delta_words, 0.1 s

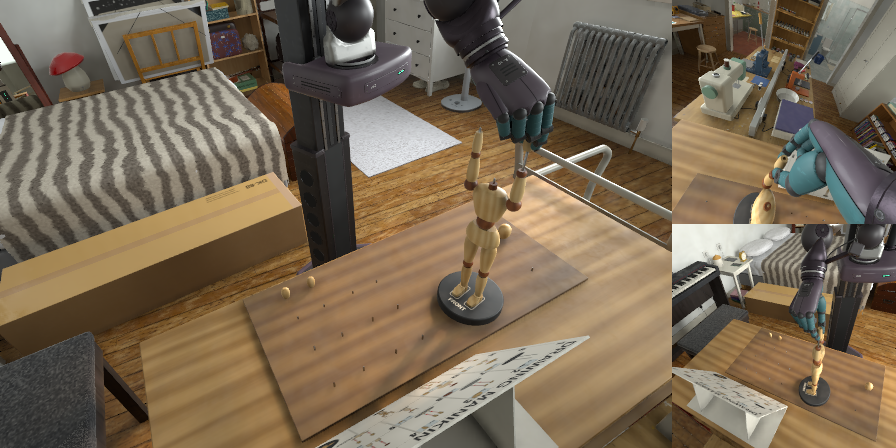R 263 298 520, 32 94 9, 30 -1 -95, 4, tips 15 32 124, 16 58 125, 7 45 63, -10 43 56, -22 42 51. Base. Camera 721, -5 64 76, 100 8 0

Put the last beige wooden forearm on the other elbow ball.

R down 11 close 4t501511497i502489496m500500500r500500500l500500500
